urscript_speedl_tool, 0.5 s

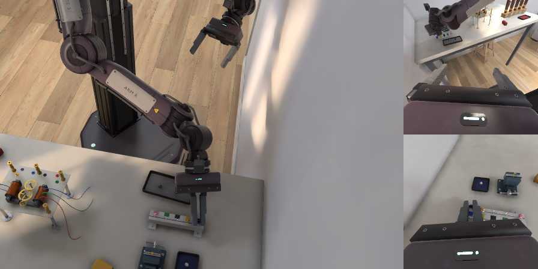R 82 842 384, 10 60 -79, -99 0 -12, 9. L 99 729 885, -49 47 -74, -79 13 60, 110. Camera 888, 8 78 61, 99 -11 0

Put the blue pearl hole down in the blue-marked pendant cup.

speedl(in_tool([0.005, 0.000, -0.008, 0.00, 0.00, 0.00]), a=5) # right
rq_move(255) # right
speedl(in_tool([0.000, 0.000, 0.001, 0.00, 0.00, 0.00]), a=5) # left
rq_move(0) # left
